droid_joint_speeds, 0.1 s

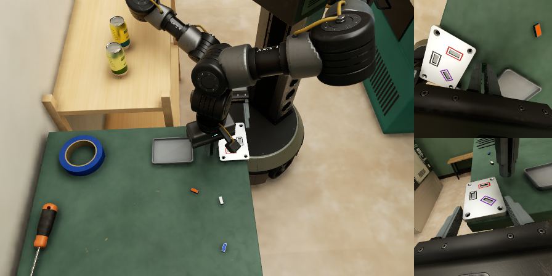R joints 65 -7 -117 97 26 -54 -111, 438 258 14, 57 76 -31, 80 -60 0, 80. L joints 107 34 -123 99 -65 11 44, 542 288 32, 0 0 -100, 95 -32 0, 7. Torso joints 690. Camera 859 633 816, -36 -41 -84, -76 65 1

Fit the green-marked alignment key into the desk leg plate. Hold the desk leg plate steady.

[0.00, 0.00, 0.00, 0.00, 0.01, 0.00, 0.00, 0.40, 0.00, 0.14, 0.15, 0.49, -0.12, -0.17, 0.94, 1.00, 0.000]
